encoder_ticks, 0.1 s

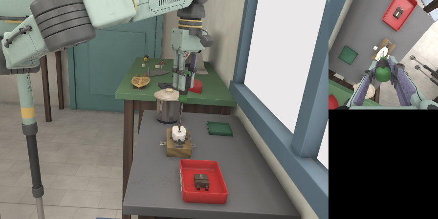R joints 35 108 -75 99 -70 101 104, 686 147 920, 0 0 -100, -59 -81 0, 28. Torso joints 546. Base. Camera 879 -623 1123, -29 89 -35, 94 33 6
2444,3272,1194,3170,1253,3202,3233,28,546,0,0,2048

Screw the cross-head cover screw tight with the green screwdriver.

2436,3248,1214,3170,1234,3226,2910,18,546,0,0,2048
